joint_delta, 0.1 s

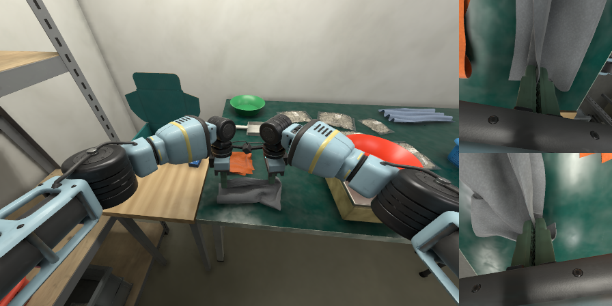R joints 105 13 -79 63 72 -96 -47, 608 -110 44, -6 -10 -99, 99 9 -6, 3. L joints 108 7 -87 51 93 -92 -42, 583 57 32, -26 -6 -96, -96 -6 27, 2. Torso joints 360. Base. Head 5 42. Camera 214 7 518, 74 6 -67, 9 -100 0

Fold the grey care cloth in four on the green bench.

R487507503511501508502497 L492503499502497503498503 B500500500
